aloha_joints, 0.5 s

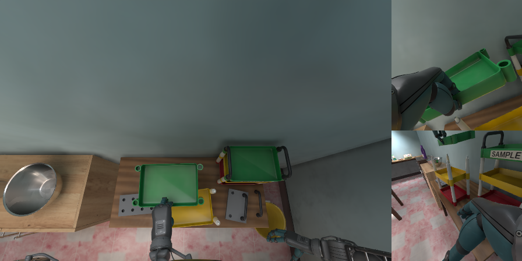R joints 0 79 -94 88 7 37 51, -22 -381 214, -50 36 -78, 69 71 -11, 96, tips 15 -12 123, 21 106 124, 4 106 125, -13 107 122. L joints -9 43 -89 134 -65 -96 95, 171 104 389, 35 3 -94, -92 -16 -35, 0, tips 14 -40 123, 24 -49 125, 6 -52 124, -10 -43 55. Torso joints 660. Base. Head 0 69. Camera 216 0 1078, 36 0 -93, 0 -100 0
[-0.157, 0.755, -1.545, 2.345, -1.141, -1.683, 1.659, 0.00, 0.014, -0.040, 0.123, 0.024, -0.049, 0.125, 0.006, -0.052, 0.124, -0.010, -0.043, 0.055, -0.004, 1.377, -1.640, 1.538, 0.122, 0.647, 0.884, 1.00, 0.015, -0.012, 0.123, 0.021, 0.106, 0.124, 0.004, 0.106, 0.125, -0.013, 0.107, 0.122, 0.660, 0.000, 0.000, 0.000, 0.001, 1.200]

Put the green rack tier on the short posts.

[-0.413, 0.473, -1.565, 2.064, -1.412, -1.739, 1.707, 0.00, 0.027, -0.092, 0.082, 0.014, -0.022, 0.109, 0.004, -0.025, 0.103, -0.010, -0.043, 0.055, -0.004, 1.376, -1.640, 1.536, 0.122, 0.648, 0.885, 1.00, 0.015, -0.012, 0.123, 0.021, 0.106, 0.124, 0.004, 0.106, 0.125, -0.013, 0.107, 0.122, 0.661, 0.000, 0.000, 0.000, -0.002, 1.200]
